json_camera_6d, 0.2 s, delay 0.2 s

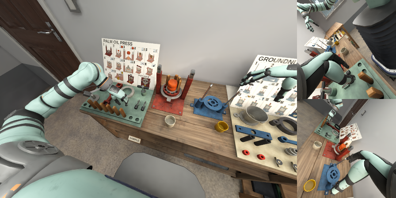R 375 -28 334, 5 58 81, -67 -59 46, 81, tips 13 -10 103, 18 89 104, 3 90 105. L -135 26 517, 5 64 77, -97 -15 19, 14, tips 13 -21 105, 13 -58 106, 5 -37 62. Base. Head 18 46. Camera 568, -5 -58 -82
{"right": {"position": [0.375, -0.028, 0.334], "rotation": [-0.741, 0.566, -0.363, -0.670, -0.585, 0.456], "gripper": 0.081, "thumb": [0.013, -0.010, 0.103], "index": [0.018, 0.089, 0.104], "middle": [0.003, 0.090, 0.105]}, "left": {"position": [-0.135, 0.026, 0.517], "rotation": [-0.239, 0.753, -0.612, -0.970, -0.151, 0.193], "gripper": 0.014, "thumb": [0.013, -0.021, 0.105], "index": [0.013, -0.058, 0.106], "middle": [0.005, -0.037, 0.062]}, "base": [0.000, 0.000, 0.000], "head": [0.313, 0.802]}

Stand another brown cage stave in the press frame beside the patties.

{"right": {"position": [0.375, -0.029, 0.334], "rotation": [-0.741, 0.566, -0.362, -0.670, -0.585, 0.457], "gripper": 0.081, "thumb": [0.013, -0.010, 0.103], "index": [0.018, 0.089, 0.104], "middle": [0.003, 0.090, 0.105]}, "left": {"position": [-0.155, 0.041, 0.518], "rotation": [-0.315, 0.730, -0.607, -0.948, -0.215, 0.234], "gripper": 0.014, "thumb": [0.013, -0.020, 0.105], "index": [0.012, -0.058, 0.106], "middle": [0.005, -0.037, 0.062]}, "base": [0.000, 0.000, 0.000], "head": [0.311, 0.802]}
